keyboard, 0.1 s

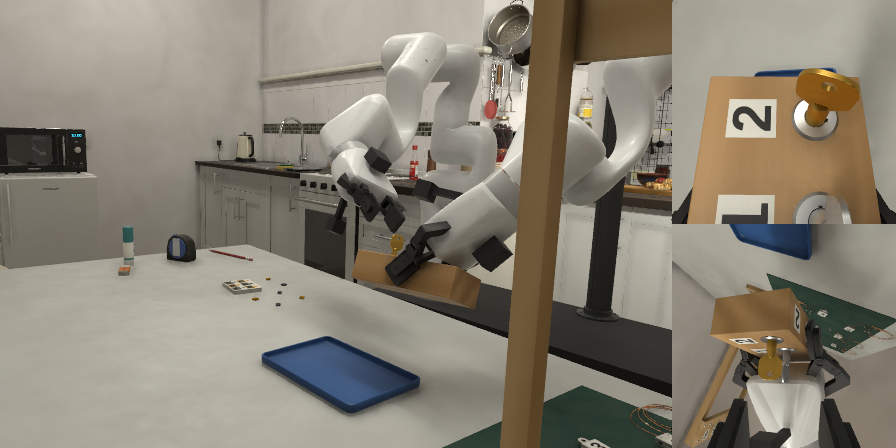R 75 114 866, 27 43 -86, 80 40 45, 42. L 112 183 724, -68 71 18, 58 38 72, 80. Camera 325, 0 15 99, 100 -3 0

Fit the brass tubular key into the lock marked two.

R> a7 r5 w22 L> a18 f8 w1 i3 e1 l2 x10
